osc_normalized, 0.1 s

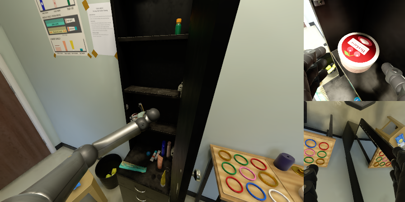R 279 -242 625, 21 31 -93, -44 87 20, 126, tips 0 -75 145, 23 74 147, 0 74 147, -23 74 147. L 722 308 372, 53 62 -57, 77 -64 1, 98, tips 0 59 145, 23 -57 147, 0 -57 147, -23 -57 146. Base. Head 17 25. Camera 141 27 816, 86 27 -43, 30 -95 0

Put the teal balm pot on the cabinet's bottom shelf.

[0.000, 0.000, 0.000, 0.000, 0.000, 0.000, -1.00, 0.000, 0.000, 0.000, 0.000, 0.000, 0.000, 0.000, 0.000, 0.000, 0.000, 0.000, 0.000, -0.060, -0.033, 0.009, -0.005, -0.003, -0.024, -0.56, 0.000, 0.000, 0.000, 0.000, 0.000, 0.000, 0.000, 0.000, 0.000, 0.000, 0.000, 0.000, 0.000, 0.000, 0.000, 0.000, 0.000]
